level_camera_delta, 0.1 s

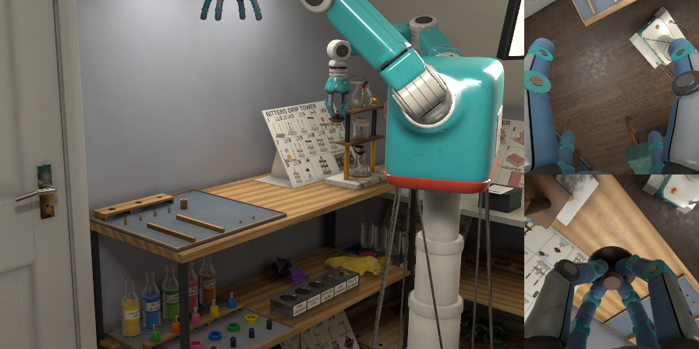R 252 357 2312, -1 100 0, -66 -1 -75, 14, tips 0 -14 123, 15 0 122, 0 14 124, -14 0 123. L -77 25 1736, 0 100 0, 37 0 93, 126, tips 0 73 123, 73 0 123, 0 -73 123, -73 0 123. Base. Camera 1493, 0 24 97, 100 0 0

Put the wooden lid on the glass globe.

R518462531500499500486t500509495i487499493m499485492r514499493 L500500500500500500500m500500500 B500500499
